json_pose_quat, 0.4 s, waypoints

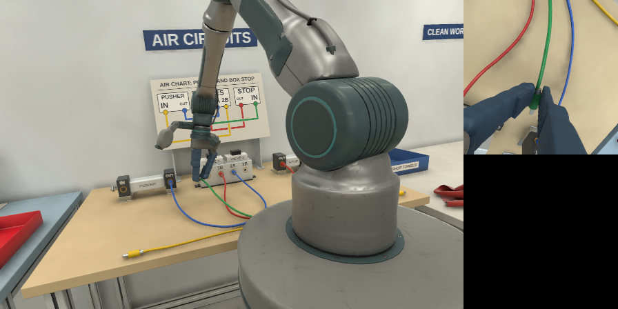R 499 274 954, -11 18 -98, -46 86 21, 12. Base. Camera -332 178 1230, 97 -3 -24, -5 -100 -8
{"arm": {"position": [0.499, 0.274, 0.954], "rotation": [0.029, 0.243, -0.964, -0.101], "gripper": 0.012}, "base": [0.000, 0.000, 0.000]}

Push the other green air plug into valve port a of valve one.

{"arm": {"position": [0.583, 0.242, 0.924], "rotation": [0.008, 0.108, -0.991, -0.080], "gripper": 0.000}}
